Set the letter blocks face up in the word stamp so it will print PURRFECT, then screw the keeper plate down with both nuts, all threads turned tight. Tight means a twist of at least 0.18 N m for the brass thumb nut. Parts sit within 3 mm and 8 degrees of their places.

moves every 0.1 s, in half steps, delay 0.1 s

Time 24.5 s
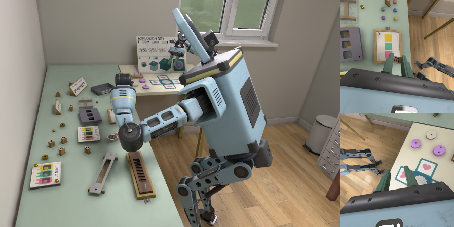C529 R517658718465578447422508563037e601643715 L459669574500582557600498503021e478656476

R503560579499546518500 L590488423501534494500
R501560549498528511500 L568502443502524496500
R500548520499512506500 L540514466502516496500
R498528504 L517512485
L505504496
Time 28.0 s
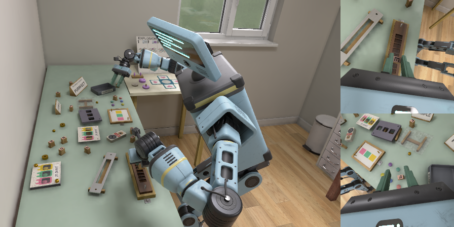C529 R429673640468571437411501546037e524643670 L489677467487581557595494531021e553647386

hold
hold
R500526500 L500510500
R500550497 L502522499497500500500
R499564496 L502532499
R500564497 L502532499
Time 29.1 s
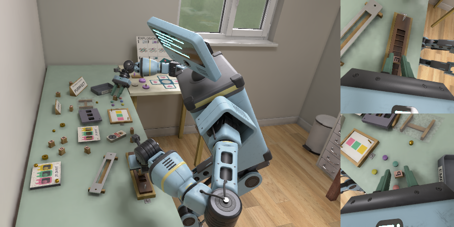C529 R429692639467571437411501546037e524648669 L488685467487582556595494531021e554649386

L499504498504500505500
R500500500 L505504496508500511500
L506506495513500515500
R500500500500500500494 L505504496510500510500
hold
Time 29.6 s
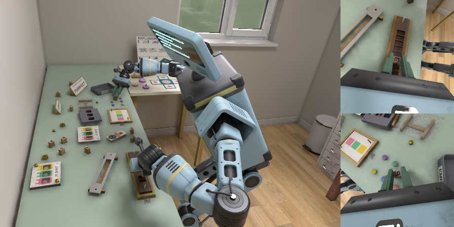C529 R429692639467570437411501546021e524648669 L489686466481577561595499531021e559645385

hold
L500500500500500500517
L502500499500500500500
hold
L500500500
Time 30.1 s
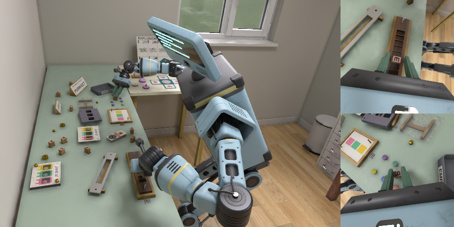C529 R429692639467571437411501546021e524648669 L489686466480576562595500531038e560643384

R499496498 L498498501
R499474498 L493482500
R503450493 L480464500
R511432467501496502500 L450460502
R520432436502492503500 L419464504
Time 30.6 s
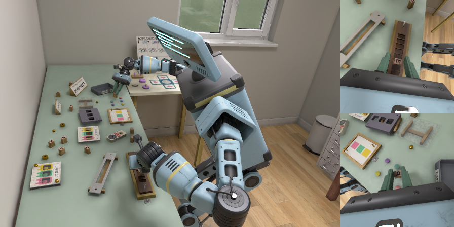C529 R430685638467571437411500546021e524646670 L486681466481576562595500530038e558644385

R528452406504488505500 L398466502
R534478387505486506500 L394470503
R538494379505486506500 L400476506
R540498377504486505500 L412480505
R538498379504484505500 L437494501
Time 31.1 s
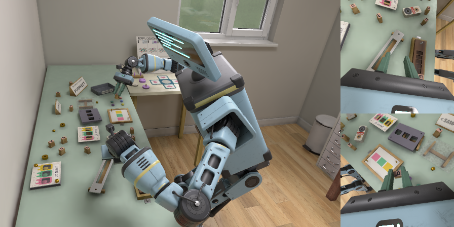C529 R439676610471572437407494536021e527642671 L460673467481576562595499530038e533660395

R537498377502484506500e469526485 L461506501
R538498376504484505500e458530479 L480508500
R540498375504484502500e446536470 Le499494498
R541498376504484502500
R538496379503484500500
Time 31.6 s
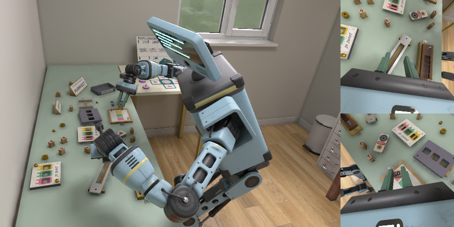C529 R449676580477573436403490523021e517650666 L452673467481576562595500530038e525661399

R540498377504482499500
R540498377505482496500
R542498378505482496500
R542498378504482495500
R542498378504480495500
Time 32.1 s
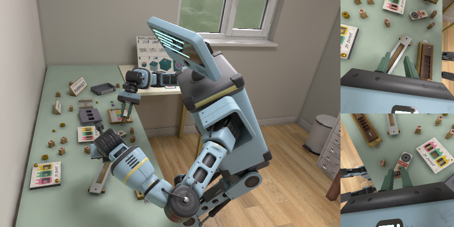C529 R461675544490576436401491504021e496661647 L452673467481576562595500530038e526660399

R542500378503480493500e430508393
R542500378503480490500
R542498381503480490500
R544496379501478492500
R544498379500478490500
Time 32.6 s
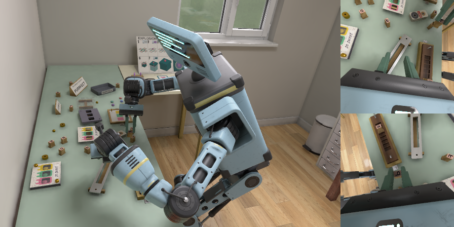C529 R473675511508579439401498485021e478664617 L452673467480576562595500530038e525661399

R543498385500480490500
R538502399499484491500
R526512427498488494500
R514520458499492496500
R505516484
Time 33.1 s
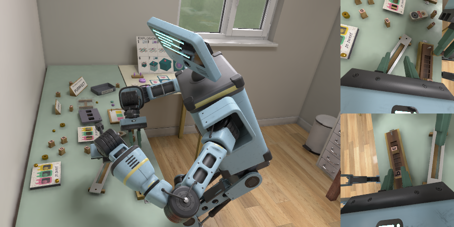C529 R482676485524578441405506470021e474663589 L452673467480576562595500530038e525661399

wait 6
R498500501
hold
hold
hold
R502508503
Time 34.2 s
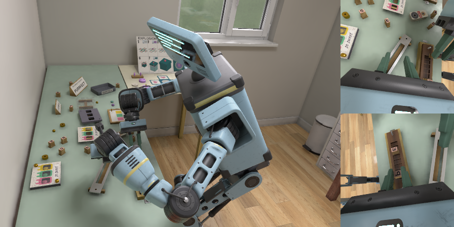C529 R482678484524577441405507469021e475664588 L452673467480576562595500530038e526661399

R504516505498500501500
R504526505
R502532503
R500528500
R499518498
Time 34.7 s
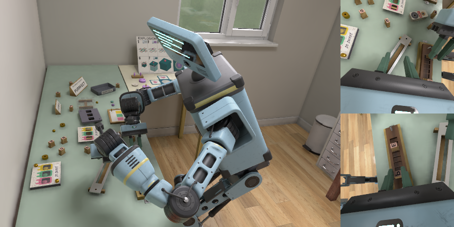C529 R483683485524577441405506469021e476667590 L452673467480576562595500530038e526661399

R499508496
R497504492
R496502495498500501500
R499504498494500502500
R501506504485500503500
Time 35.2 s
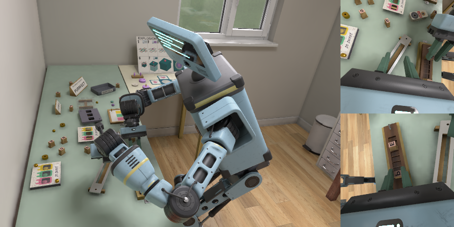C529 R483685484524577440405505469021e476668589 L452673467480576562595500530038e526661399

R502506506481500504500
R502504506485500503500
hold
hold
hold
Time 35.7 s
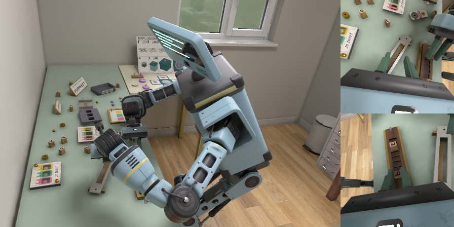C529 R483686485522570432405500469021e479673595 L452673467480576562595500530038e526661399

R500500500500500500517
hold
hold
hold
R496488505503502500500 L503500510499494498500
R492468516503506500500 L505502531496484495500
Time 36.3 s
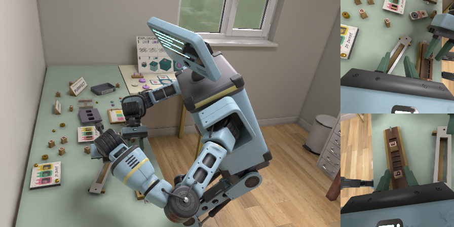C529 R483686485522570432405500469038e479673595 L452673467480576562595500530038e526661399

R479452540504512499500 L508504556494472492500
R464448573507522500500 L513508579493460487500
R453446596510530500500 L516510597494452485500
R449450606508534501500 L517510606494448485500
R445454609507536500500 L519508608494444485500
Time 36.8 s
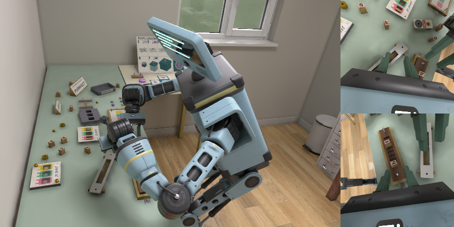C529 R476675499511574434401501484038e476666606 L455675483472581551582494556038e518662404

R444454610506538501500 L520508606495442486500
R444454610503538500500 L520508606496440488500
R445454612501536502500 L520510606495440486500
R445454612501536502500 L521510608495440486500e424476624
R447452610500536503500 L523510607495440486500e429442620
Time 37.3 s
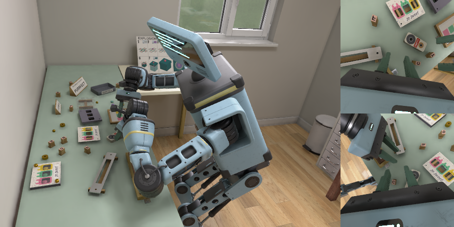C529 R460662529488577437402500519038e481657630 L460678512461588528541490591038e497666431

R445452612497538502500 L525510606492440486500e437426627
R445454612495538504500 L525510603491440487500e452426638
R445454609492536503500 L524512598490442490500e469422634
R448456602492532503500 L522516588491448491500e486428621
R459472584492526503500 L517522564494460495500e497442591
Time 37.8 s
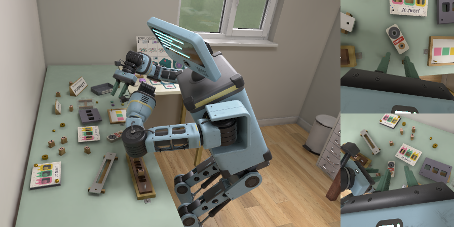C529 R446649559465574442414499551038e493650650 L466681540464593499486496599038e482648466

R471494556495518504500 L510528537496478498500e501464549
R484508529498510501500 L503524515499490498500e501482522
R494506509 L501512504
R498502501500502500500
L500500500
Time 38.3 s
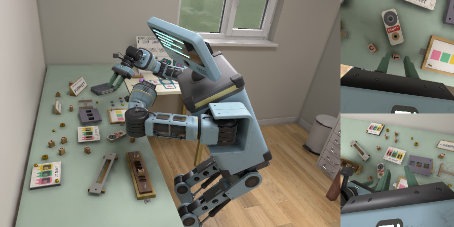C529 R439647572456571445422500563038e501648657 L468686550468594488466500594038e482639479

hold
L500508500e499496496
L500520500e499488498
L499528498e499490498
L499528498
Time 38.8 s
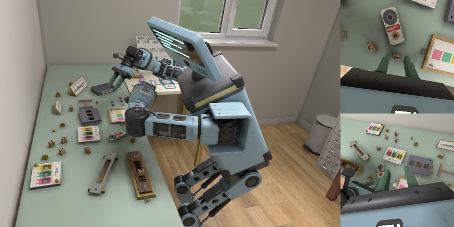C529 R439647572455571445423500563038e501648657 L468688550468594488466500594038e482638479

L502522499500500500478
L501512502
hold
L500502500
hold
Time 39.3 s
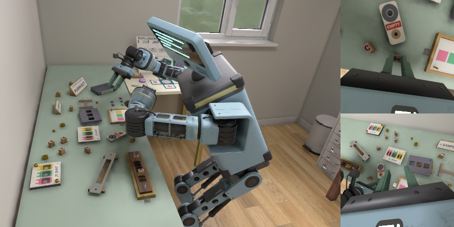C529 R439647572455571445423500563038e501648657 L468693550468594488466500594021e482638479

L500502500500500500494
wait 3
L499476498
L501448492500502500500
L509428464499516496500
L516430429497534490500e493434416
L522452398497548485500e498444375
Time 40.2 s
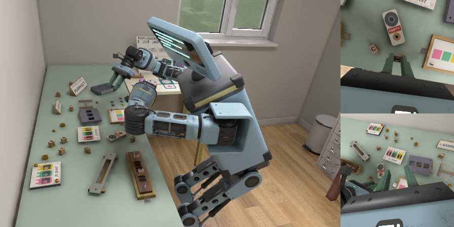C529 R439647572456571445423500563038e501648657 L469684547468594490471501596021e481634475

L529478380497556485500e510478357
L533494372497562485500e524504346
L532496371498564487500e542508346
L533498372501562487500e559514343
L532498371502562489500e579520346
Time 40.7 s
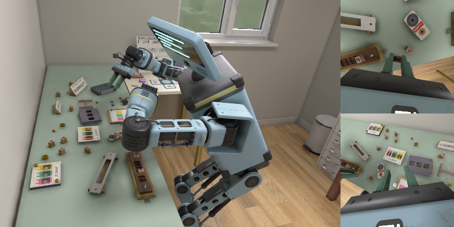C529 R439647572455571445423500563038e501648657 L476676516477597502523503597021e486627438

L530496372503564493500e596528356
L532498373504564495500e615522362
L533498375504562495500
L530496377505560496500
L529498383509560499500
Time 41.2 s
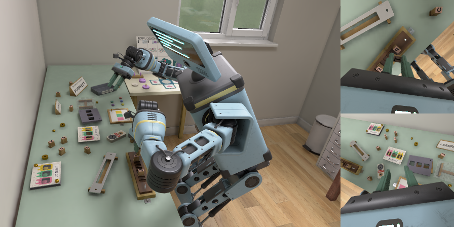C529 R439647572456571445423500563038e501648657 L485676482489598515572497569021e513633400

L526502390510556500500
L519512417506542501500
L512520452503524500500
L505516479500512500500
hold
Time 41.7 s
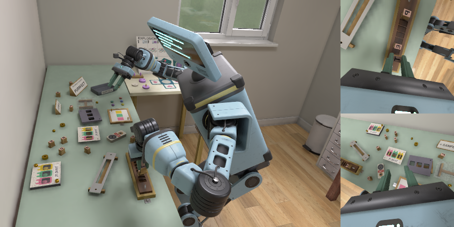C529 R439647572455571445423500563038e501648657 L492677458498597525594494533021e543634386

hold
hold
hold
L502510499501500502500
L503520498
L503530498501500502500
